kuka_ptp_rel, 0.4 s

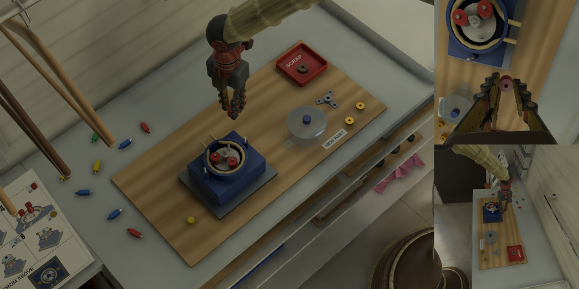R joints -22 42 26 69 -1 44 -74, 675 259 160, 0 -1 -100, 99 12 0, 22. Torso joints 327. Camera -20 1000 1563, 39 -38 -84, -76 -64 -7

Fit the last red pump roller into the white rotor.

PTP_REL {A1 -6.05, A2 -3.48, A3 0.28, A4 2.63, A5 0.45, A6 0.63, A7 -5.24}
GRIP(16.3)
